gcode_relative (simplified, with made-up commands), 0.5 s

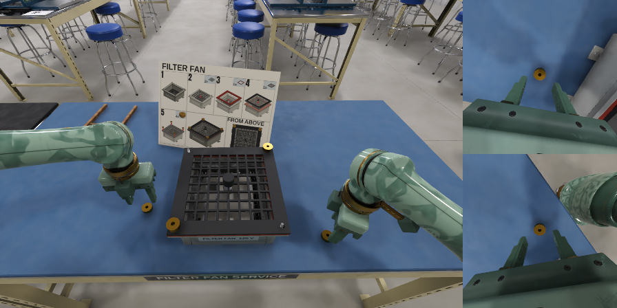R 364 -254 68, -1 0 -100, -89 45 1, 52. L 445 245 67, -1 0 -100, 9 -100 0, 52. Base. Head 0 46. Camera 148 0 550, 69 0 -72, 0 -100 0

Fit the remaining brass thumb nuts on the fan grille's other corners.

T1 G91 G1 X0.2 Y-0.3 Z-47.5 A0.1 B-0.2 C0.5 S52.0
T2 G91 G1 X2.5 Y0.0 Z-46.5
